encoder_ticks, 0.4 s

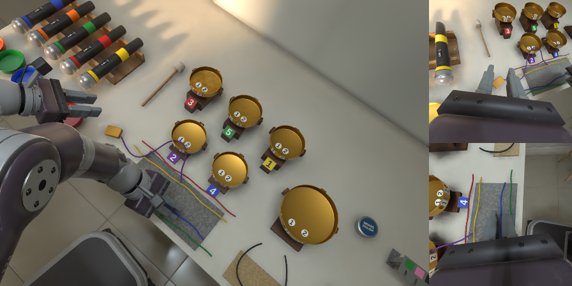R joints -34 71 2 93 -61 45 -20, 453 -90 51, 21 -59 -78, -94 -33 0, 12. L joints 19 15 64 97 140 46 4, 469 223 149, 72 -24 -65, -31 -95 1, 30. Torso joints 786. Camera 401 -199 749, 34 22 -91, 71 -69 10
1664,2850,2068,3106,1359,2556,1818,12,2268,2217,2771,3149,3636,2572,2099,30,786

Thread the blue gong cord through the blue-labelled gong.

1697,2894,2083,3072,1303,2537,1843,12,2269,2216,2771,3149,3636,2572,2099,30,786
